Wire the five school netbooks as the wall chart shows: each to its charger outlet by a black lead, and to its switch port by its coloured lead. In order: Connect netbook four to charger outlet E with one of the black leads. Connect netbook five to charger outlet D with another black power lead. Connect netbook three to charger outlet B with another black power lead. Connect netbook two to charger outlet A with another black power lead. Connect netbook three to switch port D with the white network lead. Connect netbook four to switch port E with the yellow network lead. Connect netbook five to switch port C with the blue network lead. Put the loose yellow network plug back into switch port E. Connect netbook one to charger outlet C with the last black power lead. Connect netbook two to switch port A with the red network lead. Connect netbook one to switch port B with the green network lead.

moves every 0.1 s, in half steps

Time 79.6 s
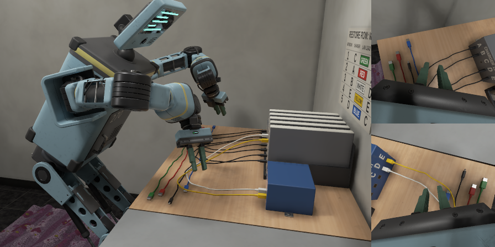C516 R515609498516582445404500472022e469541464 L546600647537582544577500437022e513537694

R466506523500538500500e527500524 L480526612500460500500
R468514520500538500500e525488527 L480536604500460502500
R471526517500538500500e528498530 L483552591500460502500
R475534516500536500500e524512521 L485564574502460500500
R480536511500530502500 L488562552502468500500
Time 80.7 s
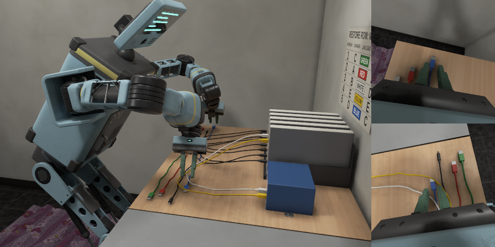C516 R506618504492582443401500514022e478544472 L541618675513582556597500477022e501549710

hold
R499516486 L502516510500498500500e500498500
R498534476500502500500 L503534520
R499538480 L502540516500498500500
R500532492 L501534506
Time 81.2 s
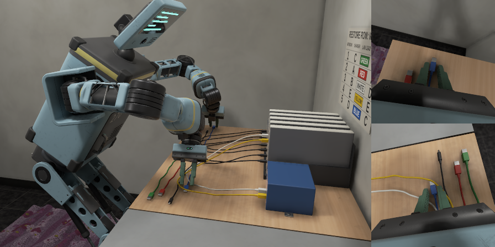C516 R506624500491582443401500515022e477547470 L541625678512582556598500479022e501550711

R500518498 L500518502
L500506500
hold
R500502500502500500478 L500502500500500500478
hold
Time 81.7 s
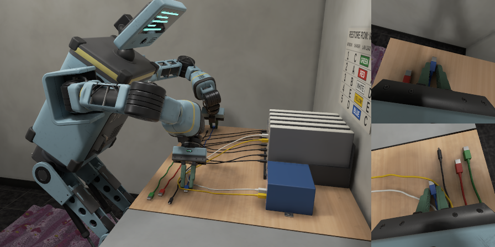C516 R506626500491582444401500515013e477548470 L541626678513582556598500478014e502551710

hold
hold
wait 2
R498480500 L496480501
R490456502 L492458500
R465438509 L473438500
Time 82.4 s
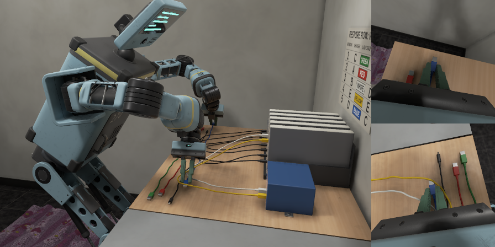C516 R504620500492582444401500515013e475546469 L540620678512582556598500478013e500550711

R437432513498500500500e480440495 L453430501
R418428518e476430496 L436426501
R412428520499498502500e473444492 L433426496502504500500
R432434515499486502500e475460492 L446430466502518501500
R457442509499472502500e476464494 L465436434502530501500
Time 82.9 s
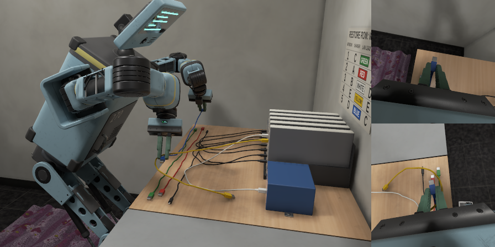C516 R485601505497582443400501506013e469532467 L525601673518582555595500469013e493546717

R500456502500460502500e476470494 L493452405502542501500
R534472496500454502500 L518472388500550502500e570446425
R551480491500450500500 L527482382500554502500
R555484490500448498500 L526484380498556500500
R556488492500450500500 L526488378498556500500
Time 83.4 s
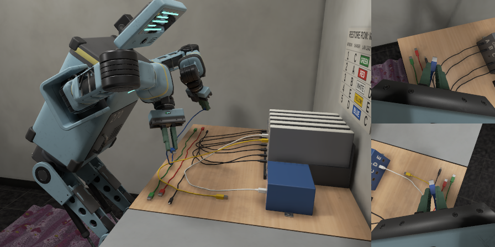C516 R495594504521582447407500463013e462527463 L529594643541582541571500429013e509535698

R556490494500452500500 L528488380500554500500e545472417
R558492492502452500500 L530490379500552500500e539476416
R555496490501456498500e469522473 L526492380498546500500e532482422
R554502493500460498500 L526494378498544500500e530488421
R550510494500462500500 L524496379498540499500e525490420
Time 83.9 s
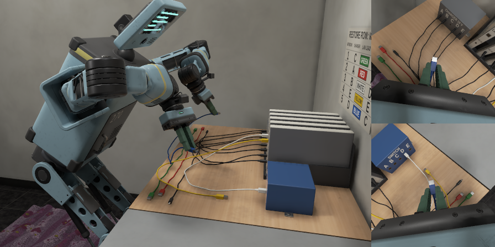C516 R510593501540582459430500429013e455531457 L536591611554582520533501406013e520529676

R550516494500466500500 L524500379498536499500
R548520492500470500500 L522502379500532500500
R548524492502474500500 L522504379500528500500
R548528492502476500500 L519506378498526500500
R546530493500478498500 L519506378498526500500
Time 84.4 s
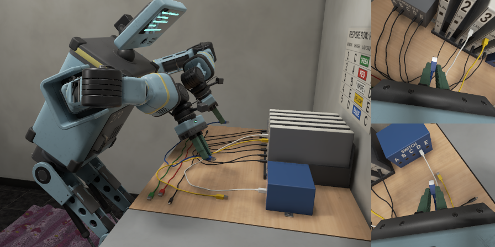C516 R523600499549582472450500413013e452537454 L542592578557582504506501400013e525530652

R546530495500478498500 L520506380498524500500e499506414
R546532495502478500500 L519506378498524499500
R546530493502478500500e504512499 L520506380500524498500
R546530495500478500500e509508502 L520506382500524498500
R548530494500480500500e514510505 L524506387498524500500
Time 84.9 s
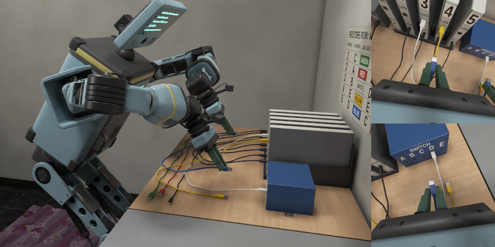C516 R536608498554582482469500405013e455541454 L547594546557582491484501401013e523533628

R553536491500484500500 L535510407498518500500
R559538488500488500500 L549512430498512499500
R561534489 L555514457
R559528488501498498500 L558512477
R551520489 L553512489500500500500
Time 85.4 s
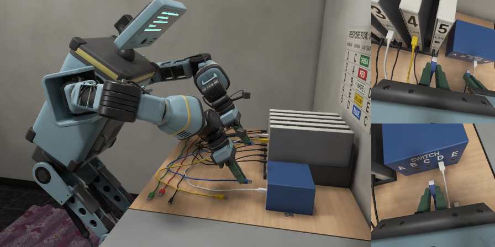C516 R551617494555582486476500403013e462546458 L560597532556582487477500403013e520540615

R539514490 L543510491
R521506495 L524506496
hold
hold
hold
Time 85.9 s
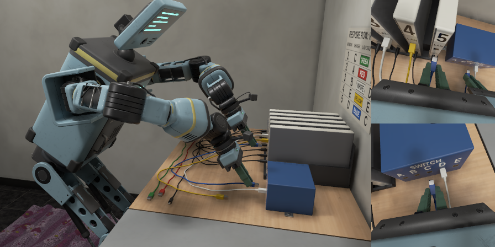C516 R555618493556582486476500403013e465547460 L564598531556582487476500403013e520543613

hold
R514500497 L512500497
R526500496 L523498494
R526502496 L523500494498500500500
R519500495 L517500494
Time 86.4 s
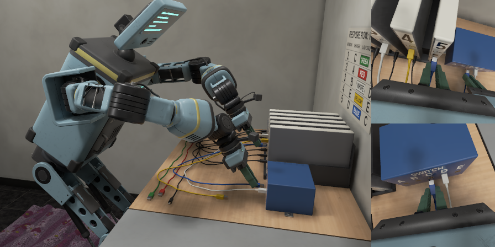C516 R560619492555582486476500403013e467548462 L568598530556582486477499403013e519544612

R516498496 L513500495
R514498497e511492510 L512500497
R508500498e508496506 L508500500
R504500499e503496503
L504498499
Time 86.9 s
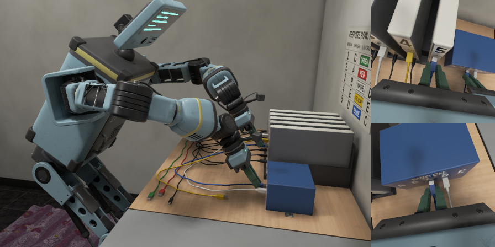C516 R561618492555582487476500403013e469547463 L570598530555582486477499403013e519545611

hold
hold
R512500497 L512498497
R519500495 L519498495
R523500494 L525498494
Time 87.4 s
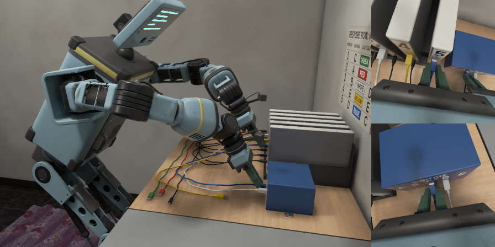C516 R563618491555583487476500403013e470547464 L571598529555582487477500403013e518545610

R525500494 L525498494
R525500494 L525498494
hold
hold
R508500498 L507498496
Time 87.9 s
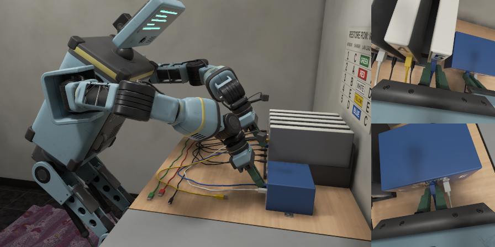C516 R564618491554583487476500403013e471547465 L573598529555583487477500403013e518546608

R498500500 L500498500
L498498500
R498500500
L500498500500500498500
hold
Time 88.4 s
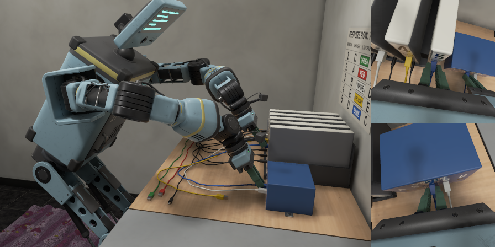C516 R564619491556582487476500403013e470547464 L573598529556582486477499403013e518545609

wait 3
R496500501
hold
L498498500
hold
hold
R496500501500500502510 L498498500500500500510
R496500501500500502509 L498498500500500500509
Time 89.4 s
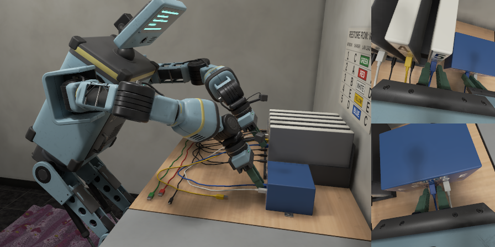C516 R564619491555582487476500403023e470547464 L573598529556582486477499403022e518545610

hold
hold
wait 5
R502500500
hold
hold
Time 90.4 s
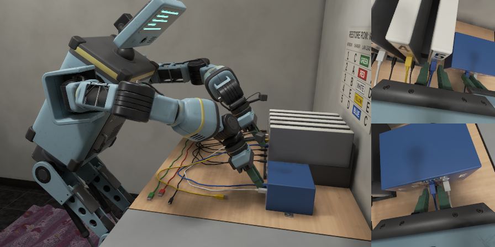C516 R564619491555582487476500403022e470547464 L572598529556582486477499403022e518545610

hold
R483484504
R460470506
R439468503
R424476500500502500500
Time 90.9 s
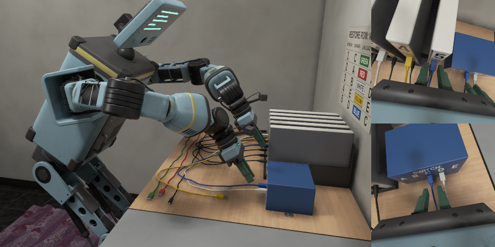C516 R554613492556582487476500403022e464544460 L572598529556582486477499403022e518545610

R419488495498504500500
R415500490
R418514483500502500500
R422522478500504500500e439510470
R433526479
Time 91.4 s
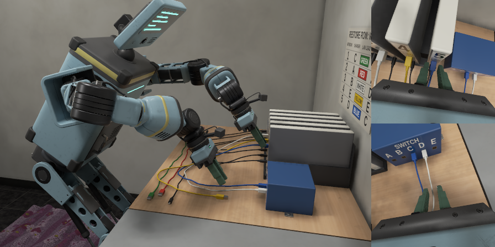C516 R532616488555582484473500404022e448545450 L572599529556582486477499403022e518545610

R447522484
R469512491
hold
hold
R502500500
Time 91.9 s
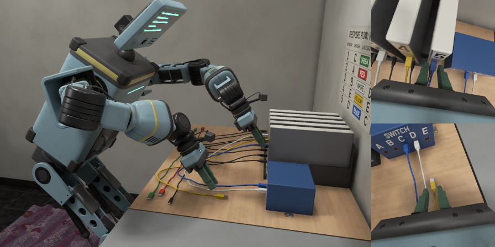C516 R527618487555582484473500404022e442548448 L572598529556582486477499403022e519545610

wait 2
R500500500
hold
R502504500
R511518495
R521534493500496500500
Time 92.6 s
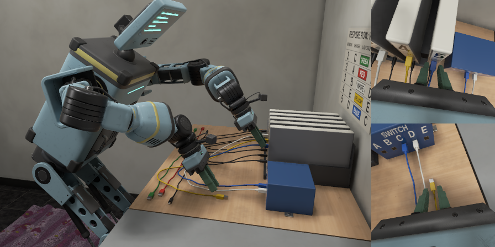C516 R528620486555582484473500404022e443548448 L572598529556582486477499403022e519545610

R519538495
R510532498
R502518500
hold
hold
R500500500502500500478
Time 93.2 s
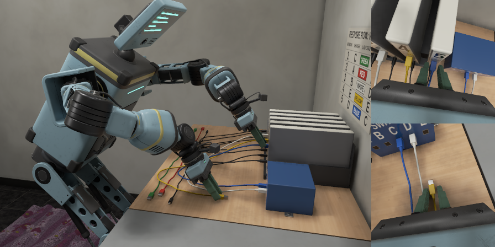C516 R530626485555582485475499403022e445551449 L572598529556582486477499403022e519545610

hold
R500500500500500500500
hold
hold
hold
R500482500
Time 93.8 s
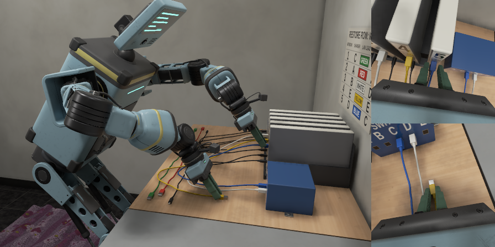C516 R530626485555582485475500403013e445551448 L572598529556582486477499403022e519545610

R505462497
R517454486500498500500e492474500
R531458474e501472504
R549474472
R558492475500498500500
